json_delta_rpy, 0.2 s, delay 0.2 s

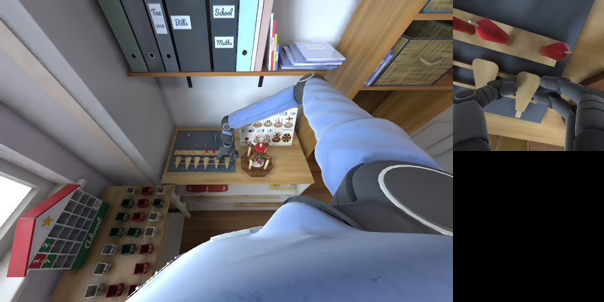R 703 -289 21, 0 0 -100, -20 -98 0, 32, tips 0 -30 159, 15 28 160, -15 20 160. Base. Head -23 53. Camera 126 -36 980, 55 -23 -80, -39 -92 0

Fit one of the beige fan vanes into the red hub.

{"arm": {"position": {"x": -0.5, "y": -1.6, "z": 23.1}, "rotation": {"roll": 1.0, "pitch": -0.4, "yaw": -0.5}, "grip": 0.11}}
